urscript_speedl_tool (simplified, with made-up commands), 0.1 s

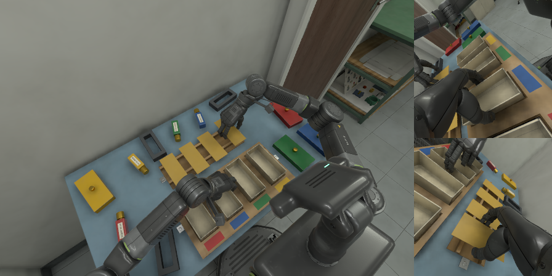R 97 717 496, -1 100 0, -81 -1 -58, 60, tips 15 9 124, 24 84 125, 6 84 125, -10 40 64, -22 39 58. L 46 734 227, -1 100 0, -81 0 -59, 73, tips 15 -4 124, 24 -92 125, 6 -92 125, -10 -41 62, -22 -39 56. Base. Camera 1586, -1 84 54, 100 1 0

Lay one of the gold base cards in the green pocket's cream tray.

right: speedl(in_tool([0.104, 0.054, -0.166, -0.01, 0.42, 0.03]), a=5)
right: rq_move(104)
right: set_thumb([0.000, 0.000, 0.000])
right: set_index([0.000, 0.000, 0.000])
right: set_middle([0.000, 0.000, 0.000])
right: set_ring([0.000, 0.000, 0.000])
right: set_little([0.000, 0.000, 0.000])
left: speedl(in_tool([-0.031, 0.001, -0.060, 0.00, 0.00, 0.00]), a=5)
left: rq_move(37)
left: set_thumb([0.000, 0.033, 0.000])
left: set_index([0.000, -0.037, 0.000])
left: set_middle([0.000, -0.037, 0.000])
left: set_ring([0.000, 0.000, 0.000])
left: set_little([0.001, 0.001, 0.009])
set_base([0.000, 0.000, 0.00])
